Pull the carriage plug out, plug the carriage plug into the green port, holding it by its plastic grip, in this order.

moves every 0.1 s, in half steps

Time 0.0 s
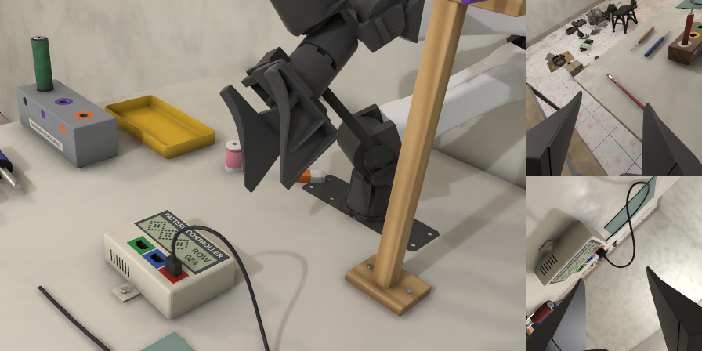C530 R508578385446549432546450427075 L617578258409540490508542590075

R500500500500500500494
R495500496507498498500
R487500490515496494495
R478500486526492489500
R469502482536486489494
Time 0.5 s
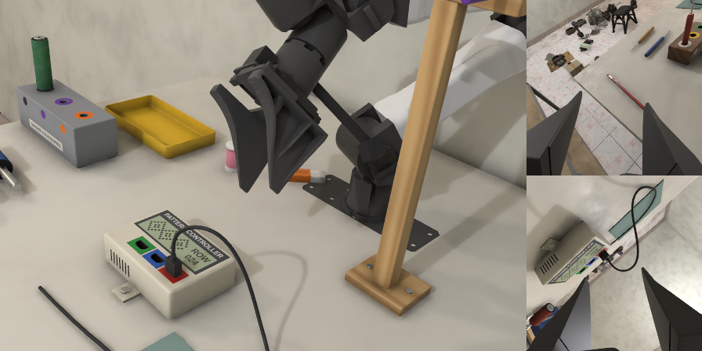C530 R505578383451559436546456423058 L617578258409540490508542590075

R465508479544482488500
R465514477548478489494
R467522478553476489500
R467528478554474491495
R467528481552474494500
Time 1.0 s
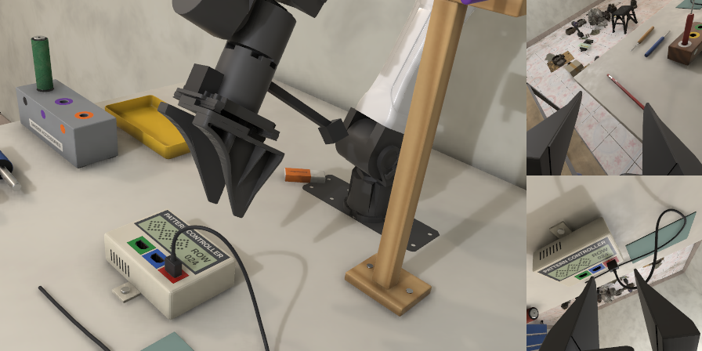C530 R497583378466584458558484420047 L617578258409540490508542590075

R472526484544474495494
R480520487535478496500
R486516492525484496500
R492510494516490499500
hold
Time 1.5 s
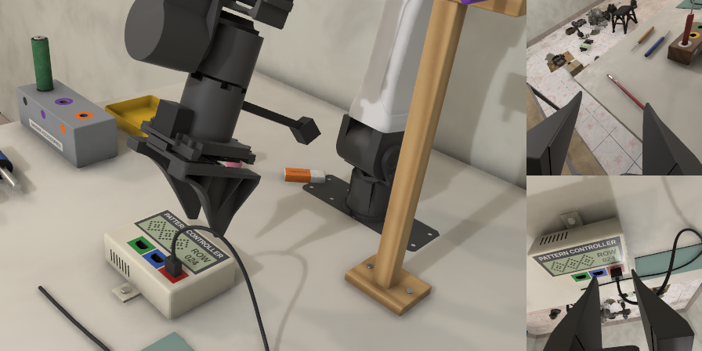C530 R493587376473592473568499427041 L617578258409540490508542590075

hold
hold
R485508486503500502496
R472516474505500504493
R468524469504500505500
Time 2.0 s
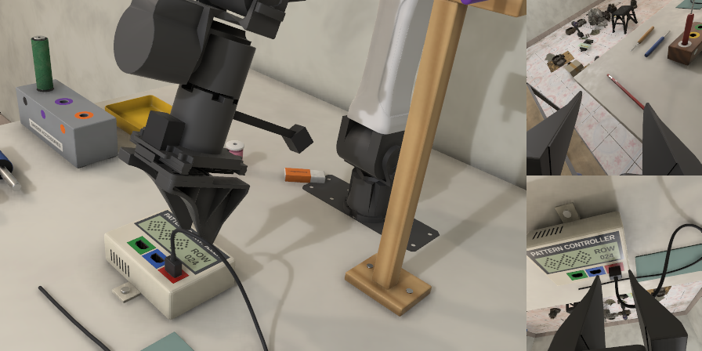C530 R490589373472593475569501427034 L617578258409540490508542590075

R472528474504502505500
R479528482
R485528486502502501496
R490524493
R495520496503500500500
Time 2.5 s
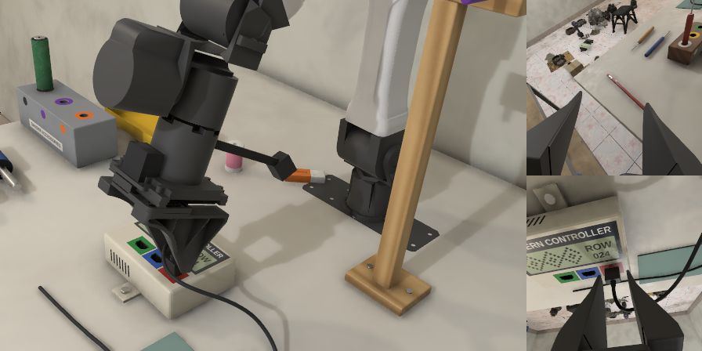C530 R486594369470592476568503427030 L617578258409540490508542590075

R498516499
hold
hold
hold
R499502502500500503494
R499500502500500503470
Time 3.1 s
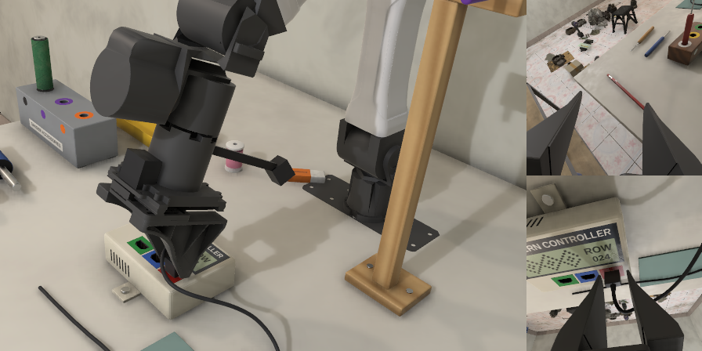C530 R486595369470592476568503427025 L617578258409540490508542590075

hold
R502500501499500502500
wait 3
R503492500
R503484500
R502478501
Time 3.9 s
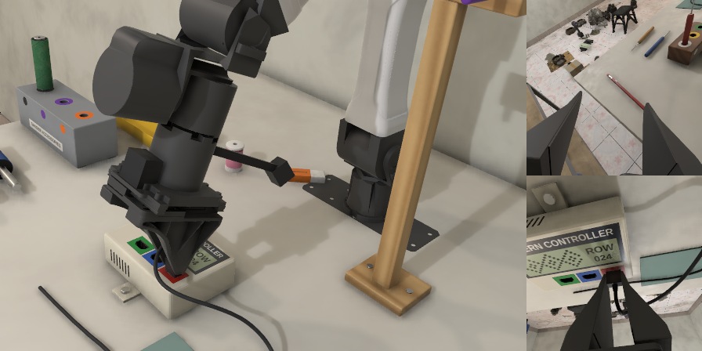C530 R486595369469592476568504427017 L617578258409540490508542590075

R502470501
R503462500
R504458501
R504464501
hold
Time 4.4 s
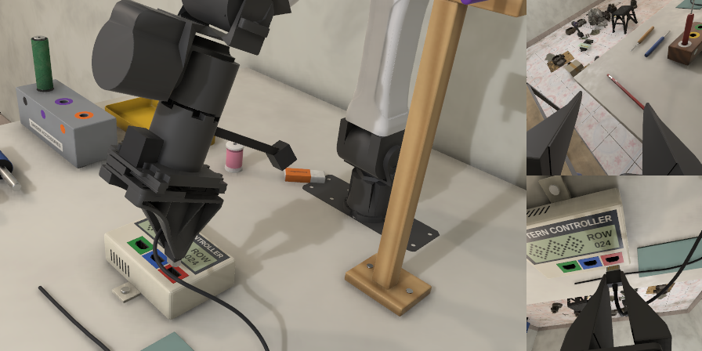C530 R486589369468592476568504427017 L617578258409540490508542590075

R503498502
hold
R500500503
R488502513501500498500
R474502525
R460502537
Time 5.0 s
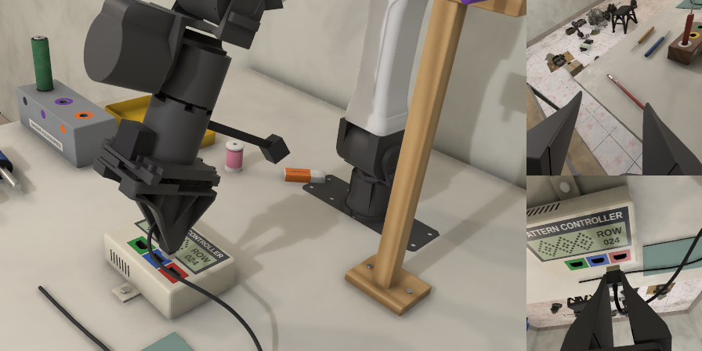C530 R483590372469592476568504427017 L617578258409540490508542590075

R455502544
R462506541
R473512537
R482514524500500500500
R488514516
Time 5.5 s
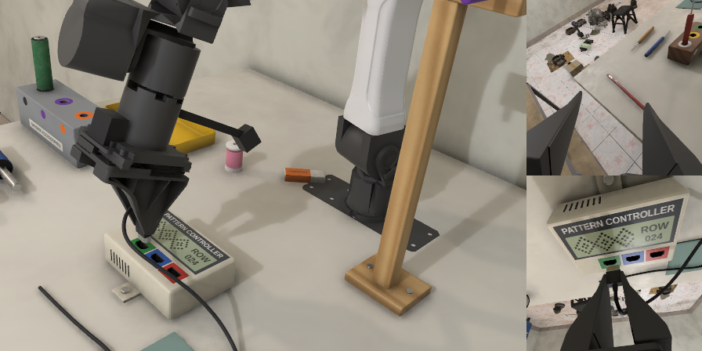C530 R476591380469592477568504427017 L617578258409540490508542590075

hold
hold
hold
R500506497
R498510493501498498500
hold
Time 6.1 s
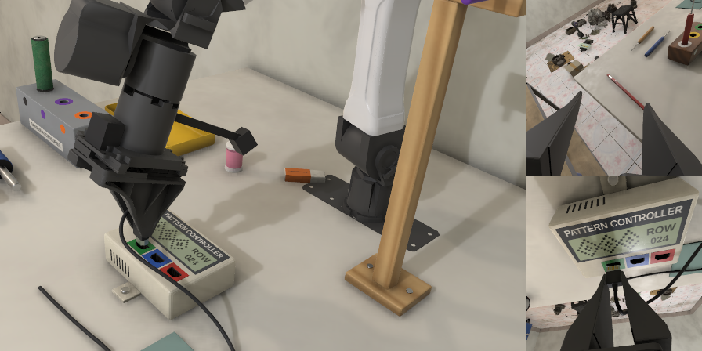C530 R475592380469592477568505427017 L617578258409540490508542590075

R500508497501498496500
R503508500501500496500
R508516503504498495500
hold
R508514503
R508514503501500496500
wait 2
R507518500
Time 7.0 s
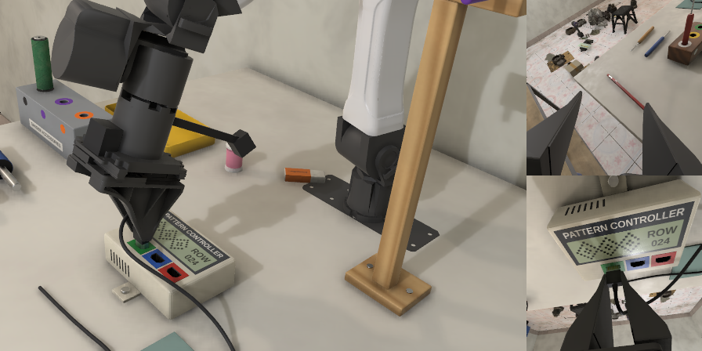C530 R475594380471593477568504427017 L617578258409540490508542590075

R508526503
R506532505
R507538500
R507542500
R506546505
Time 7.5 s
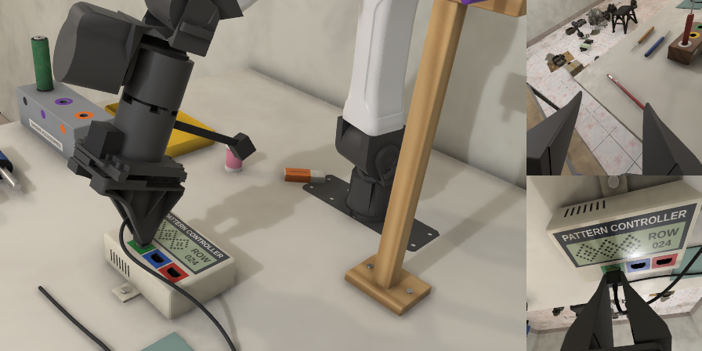C530 R475595380470593477568504427017 L617578258409540490508542590075

R508548503
R509548502
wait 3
R503526502502500497500
R499510502500500500500
R497500500
R500494497500500500500
R498492499
hold
hold
R498492499500500500519
hold
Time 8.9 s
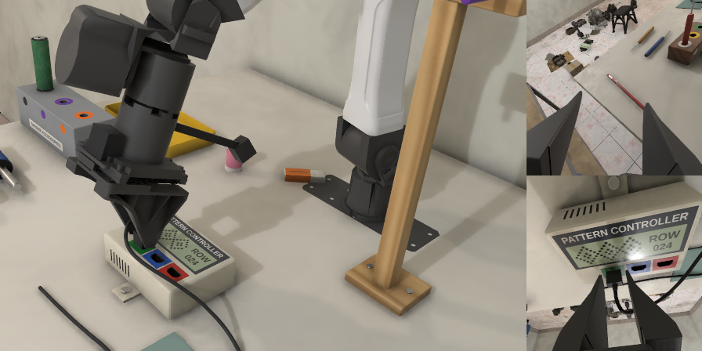C530 R475595380469592477568504427028 L617578258409540490508542590075

R498494499
hold
R502492501500500500505
R505482504
R512468511500500500504
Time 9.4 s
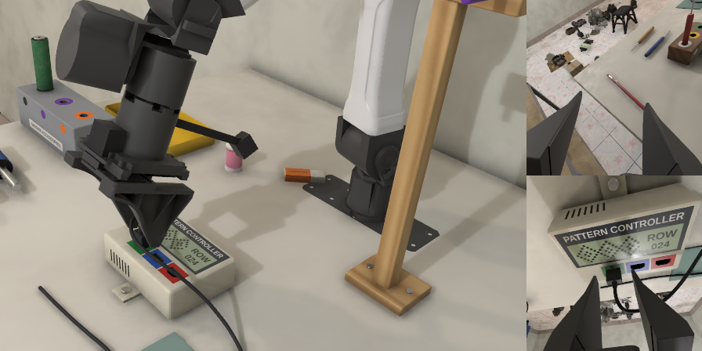C530 R476593381470593477568504427045 L617578258409540490508542590075

R520450520
R532442531
R541442538
R542452541
R538466536
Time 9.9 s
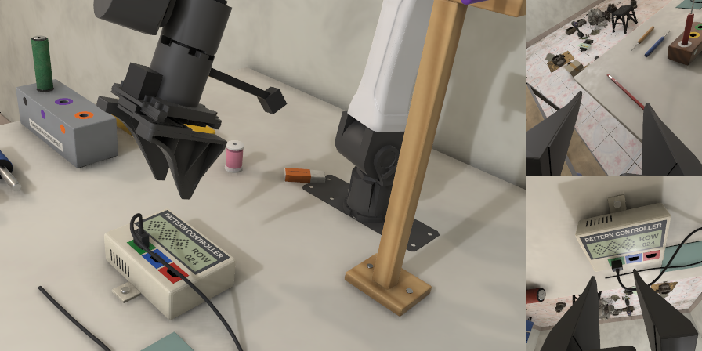C530 R483581388469592477568505427045 L617578258409540490508542590075

R528480526
R518492513
hold
hold
hold
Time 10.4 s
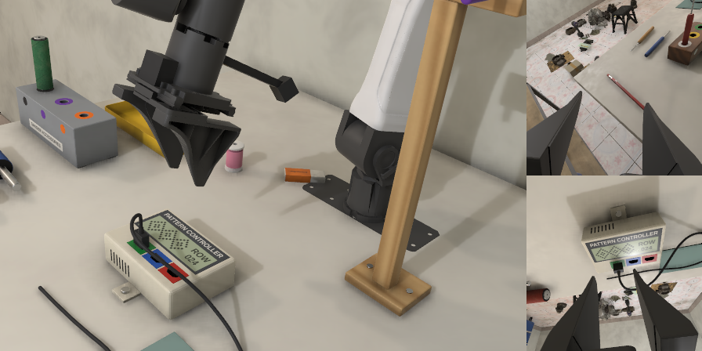C530 R486580391469592477568504427045 L617578258409540490508542590075

hold
hold
hold
hold
hold
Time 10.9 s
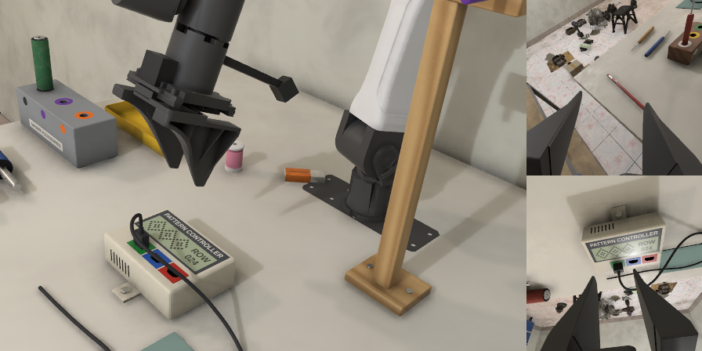C530 R486580391469592477568504427045 L617578258409540490508542590075

done
